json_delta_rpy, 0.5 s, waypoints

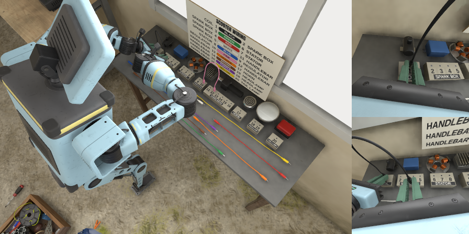R 553 33 120, 75 15 -64, 19 -98 0, 10. L 604 162 50, 76 -14 -64, -20 -98 -1, 10. Base. Camera 76 -663 1189, 23 35 -91, 70 -71 -10

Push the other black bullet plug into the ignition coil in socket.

{"right": {"position": {"x": 1.2, "y": 0.0, "z": -0.3}, "grip": 0.00}, "left": {"position": {"x": 0.0, "y": 0.1, "z": 0.0}, "grip": 0.22}, "base": {"forward": 0.0, "left": -0.2, "turn_left": 0.0}}
